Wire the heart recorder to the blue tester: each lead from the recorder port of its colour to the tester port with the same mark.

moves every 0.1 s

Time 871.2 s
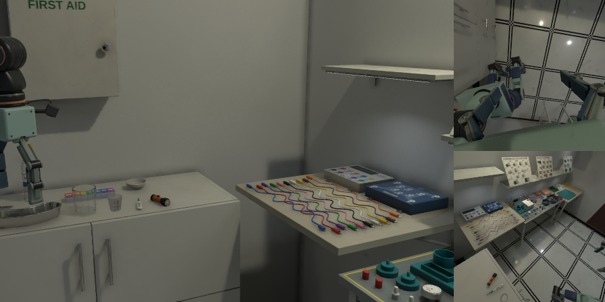C513 R393578481499600500575501434138e306505488

hold
R500498500
R500491500e500491500
R500483500e500482500
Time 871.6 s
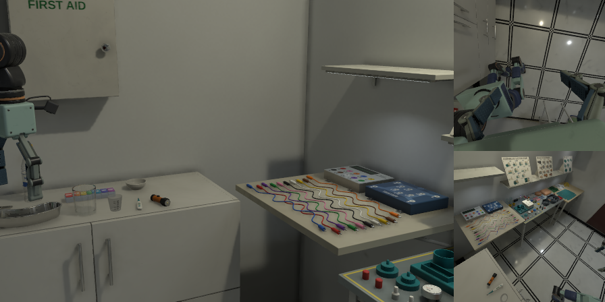C513 R393576481499600500575501434138e306504488

R500477500e500478500
R500474500e500479500
R500475500e500479500
R500479500e500479500
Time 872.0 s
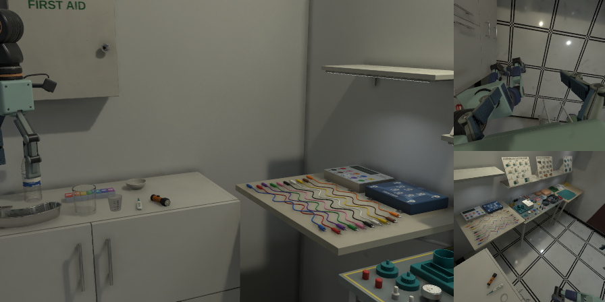C513 R393564481499600500575500433138e306495488

R500480500e500479500
R500480500e500479500
R500483500e500479500
R500489500e500482500
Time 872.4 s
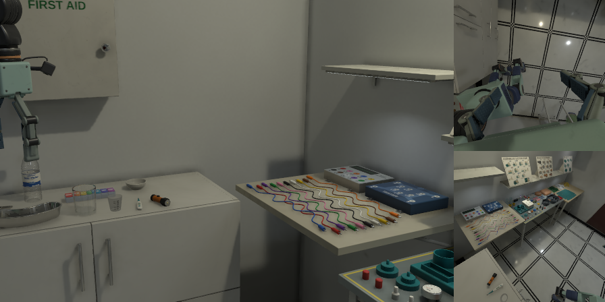C513 R393556481499600500575501433138e306486488

hold
hold
hold
hold
hold
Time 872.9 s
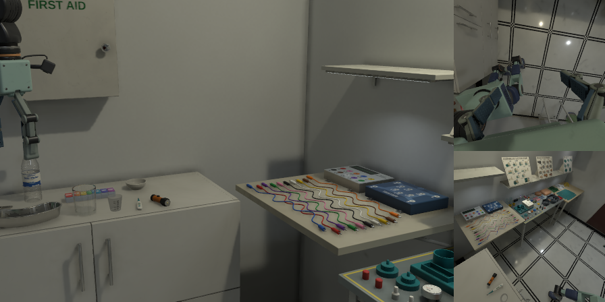C513 R393556481499600500575501434138e306483488

B502499499
B512497496
B527493492
B541489487
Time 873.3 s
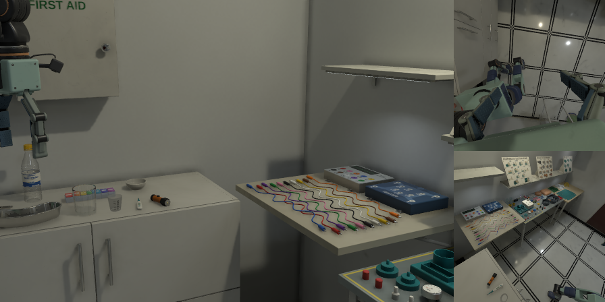C513 R399555484500600500574500432138e310483491

B550486484
B552486483
B548487485
B539490488
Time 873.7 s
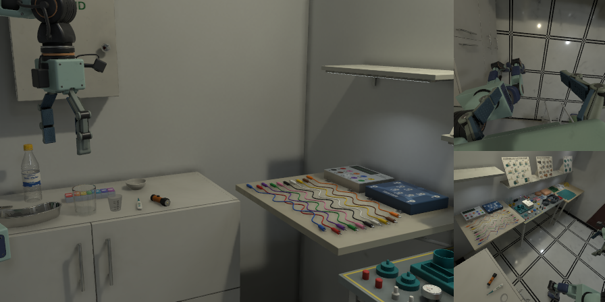C513 R418555492499600500570501429138e329483503

B526493491
B510497496
B501500499
B499500500
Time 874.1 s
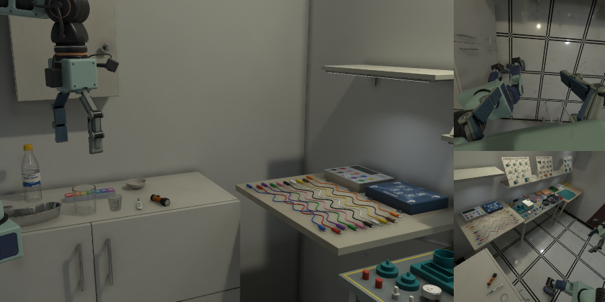C513 R421555493499600500569501428138e336483507

B502500500
B504499499
B504499499
B505499499
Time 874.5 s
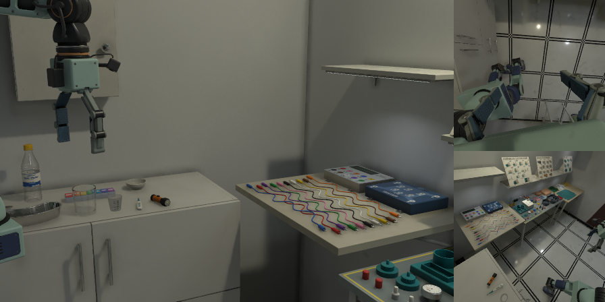C513 R423555494499600500569501428138e336483507

B506498498
B507498497
B507498498
B508498498
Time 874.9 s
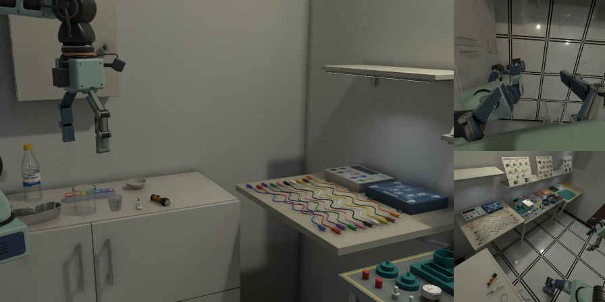C513 R425555495499600500569501427138e339483509

B508498497
B509498497
B509498497
B510497497
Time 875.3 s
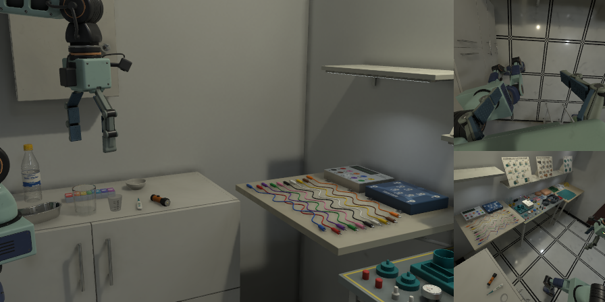C513 R428555496499600500568501427138e342483511

B510497497
B510497497
B510498497
B511498497
